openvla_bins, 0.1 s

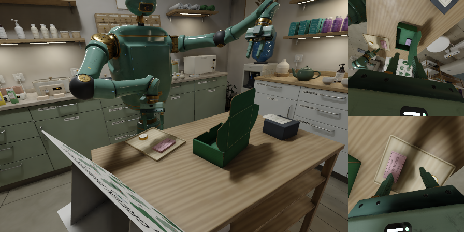R -98 57 790, 5 100 6, -99 5 10, 70. L 365 -281 748, -28 96 5, 69 24 -68, 35. Camera 444, -5 -92 -38

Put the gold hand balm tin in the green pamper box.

110 126 143 132 147 136 158 128 128 128 128 128 128 81
